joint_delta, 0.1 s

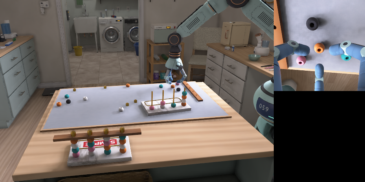R joints 42 42 88 4 47 -3, 419 -378 42, 0 0 -100, 75 -66 1, 40, tips 0 -28 132, 24 14 132, -24 14 132. Torso joints 317. Base. Camera 1140 684 516, -39 -84 -38, -91 43 -1

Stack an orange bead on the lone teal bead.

R500519498501483499501t500500500i500500500m500500500 B500500500
